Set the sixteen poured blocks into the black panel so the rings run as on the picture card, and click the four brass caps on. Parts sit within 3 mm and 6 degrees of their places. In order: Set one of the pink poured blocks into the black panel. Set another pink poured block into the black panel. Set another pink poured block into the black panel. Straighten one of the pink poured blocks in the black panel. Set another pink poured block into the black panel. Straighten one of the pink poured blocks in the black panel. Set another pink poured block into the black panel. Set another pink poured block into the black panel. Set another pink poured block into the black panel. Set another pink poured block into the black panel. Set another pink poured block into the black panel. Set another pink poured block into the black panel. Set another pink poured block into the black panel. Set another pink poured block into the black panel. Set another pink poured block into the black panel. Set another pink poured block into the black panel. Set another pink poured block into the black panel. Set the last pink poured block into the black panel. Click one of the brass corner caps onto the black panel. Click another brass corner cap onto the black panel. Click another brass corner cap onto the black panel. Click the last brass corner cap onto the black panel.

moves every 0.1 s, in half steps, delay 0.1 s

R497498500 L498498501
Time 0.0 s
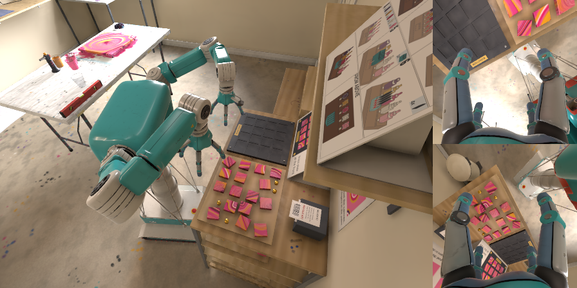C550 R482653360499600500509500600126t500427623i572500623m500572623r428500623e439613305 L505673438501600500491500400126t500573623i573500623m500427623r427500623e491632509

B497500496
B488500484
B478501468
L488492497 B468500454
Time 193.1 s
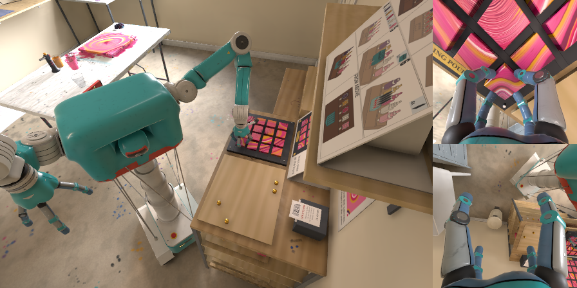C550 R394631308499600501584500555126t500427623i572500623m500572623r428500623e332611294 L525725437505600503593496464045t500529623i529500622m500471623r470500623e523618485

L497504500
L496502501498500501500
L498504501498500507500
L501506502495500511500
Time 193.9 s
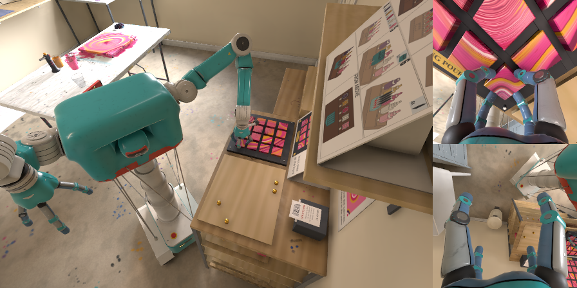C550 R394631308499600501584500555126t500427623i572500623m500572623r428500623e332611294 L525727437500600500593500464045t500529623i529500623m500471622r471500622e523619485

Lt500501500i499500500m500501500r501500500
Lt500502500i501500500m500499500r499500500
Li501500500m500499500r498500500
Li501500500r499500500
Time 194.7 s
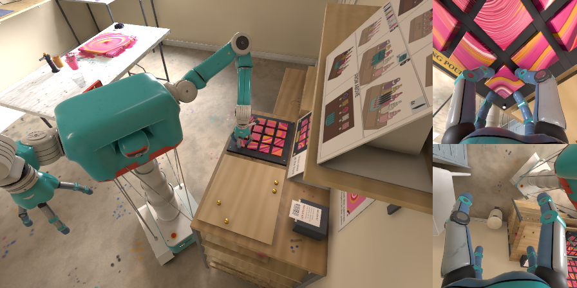C550 R394631308499600501584500555126t500427623i572500623m500572623r428500623e332611294 L525725437500600500593500464049t500531623i532500623m500469623r469500623e522617486

L497472490t500501500i501500500m500499500r499500500
L493472470
L486480443
L480488413498500501500
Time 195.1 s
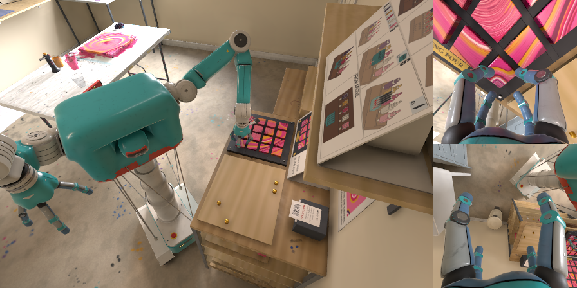C550 R394631308499600501584500555126t500427623i572500623m500572623r428500623e332611294 L524720433500600500593500464051t500532623i532500623m500468623r468500623e521616486

L477496391
L474498380e560578416
L472498374e555580400
L472498374e544572388
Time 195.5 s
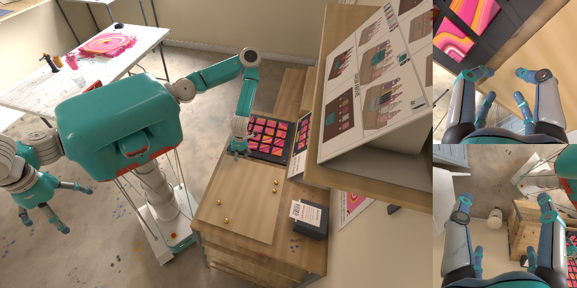C550 R394631307499600501584500555126t500427623i572500623m500572623r428500623e332611294 L518719405500600500593500464051t500532623i532500623m500468623r468500623e535635468

L469500374
L472498374
L470498375
L470498375
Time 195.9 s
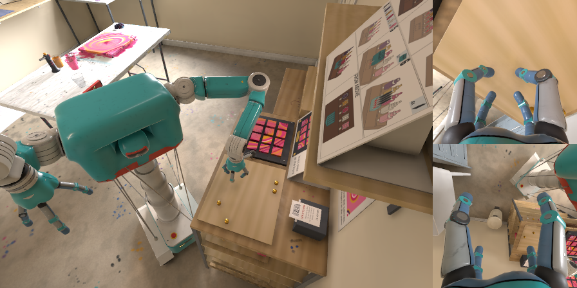C550 R394631307499600501584500555126t500427623i572500623m500572623r428500623e332611294 L512720380500600500593500464051t500532623i532500623m500468623r468500623e540645448

L470498375
L472498377
L472500377
L474502387
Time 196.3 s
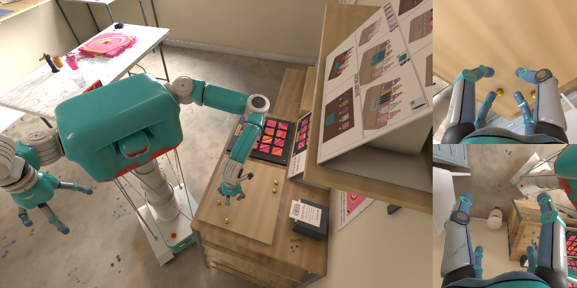C550 R394631307499600501584500555126t500427623i572500623m500572623r428500623e332611294 L505720352500600500593500464051t500532623i532500623m500468623r468500623e536653421

L477506405
L484506435
L491506464
L497504485
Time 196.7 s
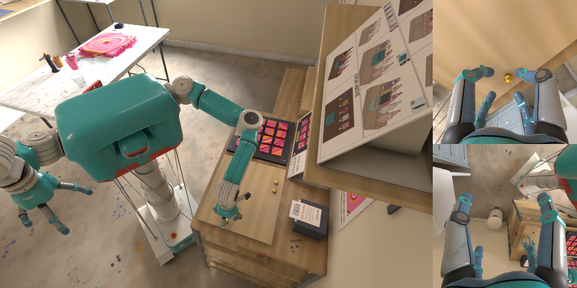C550 R394631307499600501584500555126t500427623i572500623m500572623r428500623e332611294 L501721333500600500593500464051t500532623i532500623m500468623r468500623e526657401

L500502497
L501500502
L500500503
hold
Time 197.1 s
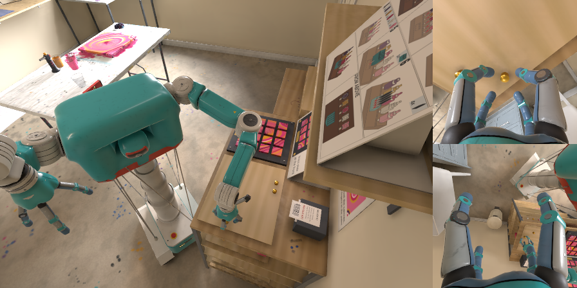C550 R394631307499600501584500555126t500427623i572500623m500572623r428500623e332611294 L501722332500600500593500464051t500532623i532500623m500468623r468500623e526658400

hold
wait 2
L498502501t500493500i492500500m500508500r507500500
L497508500t500489500i488500500m500511500r511500500
L497516500t500490500m500511500r511500500
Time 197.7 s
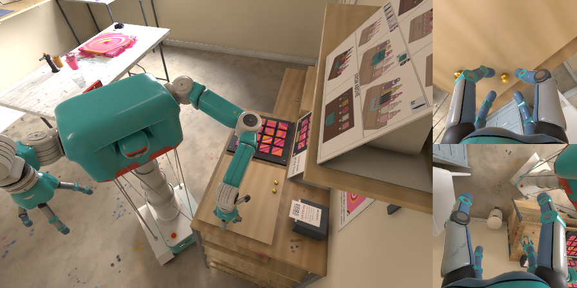C550 R394631307499600501584500555126t500427623i572500623m500572623r428500623e332611294 L501723332500600500593500464044t500529623i529500623m500471623r471500623e526658400

L498518501t500497499i495500498m500505498r505500498
L498516501t500498500i497500500m500502500r502500500
L498510501i497500499m500503499r502500499
L498504501t500495499i492500498m500507498r507500498
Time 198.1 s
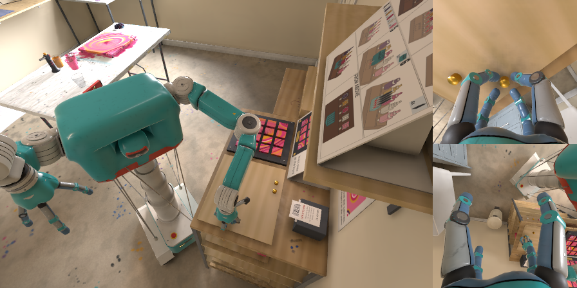C550 R394631307499600501584500555126t500427623i572500623m500572623r428500623e332611294 L501727332500600500593500464030t500522623i521500623m500478622r478500622e525660400

Lt500501500i499500500m500500501r500500501
Lt500497499i496500499m500504499r503500499
Lt500501501i503500502m500498502r498500502
Lt500498499i498500499m500502499r502500499
Lt500497501i498500501m500502501r502500501
Li497500501m500503501r503500501
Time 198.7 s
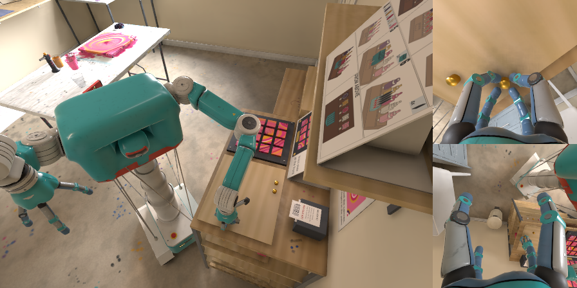C550 R394631307499600501584500555126t500427623i572500623m500572623r428500623e332611294 L501728332500600500593500464023t500519622i517500622m500482622r481500622e525661400

Lt500497501m500503501
Lt500496500i496500500m500504500r504500500
Lt500495500i495500500m500505500r505500500
Lt500495500i495500500m500505500r505500500
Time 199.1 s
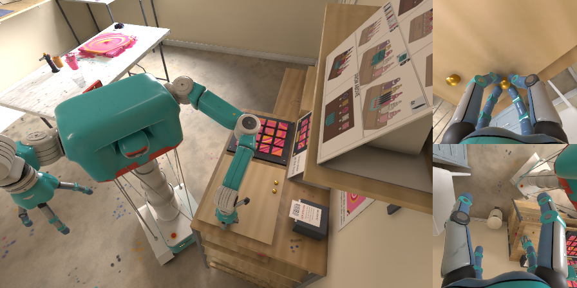C550 R394631307499600501584500555126t500427623i572500623m500572623r428500623e332611294 L501728332500600500593500464016t500515623i515500623m500485623r485500623e525661400

Lt500497499i495500498m500505498r504500499
Lt500491495i486500492m500514492r513500493
Lt500485490i478500485m500522485r521500486
Lt500483489i476500484m500524484r523500484
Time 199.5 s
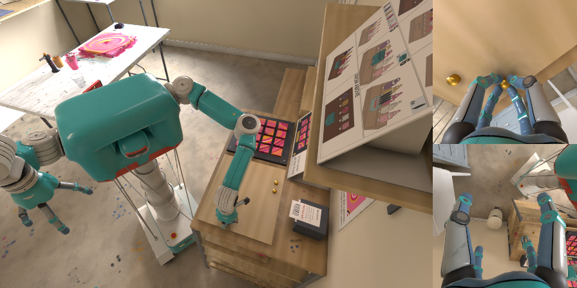C550 R394631307499600501584500555126t500427623i572500623m500572623r428500623e332611294 L501728332500600500593500464013t500513623i513500623m500487623r486500623e525661400

L498488501t500484490i478500485m500523485
L500476503
L503466508500498500500
L509464516500496500500
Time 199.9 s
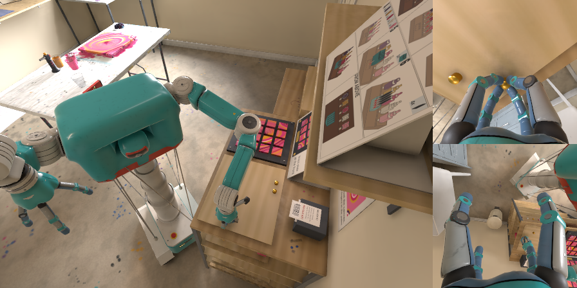C550 R394631307499600501584500555126t500427623i572500623m500572623r428500623e332611294 L501725333500600500593500464012t500513623i512500622m500488623r486500623e526659400

L527470540500490500500e527476537
L545478564500486500500
L562488588500480500500
L571496604500476500500
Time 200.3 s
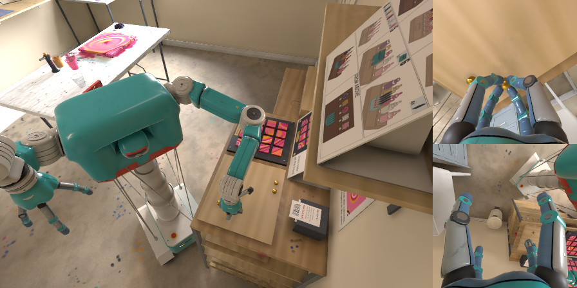C550 R394631307499600501584500555126t500427623i572500623m500572623r428500623e332611294 L508720343500600500596500472012t500513623i512500622m500488623r486500623e534654414

L575498609500476500500
L577496612501476502500
L578496614501476502500
L577496612500474500500
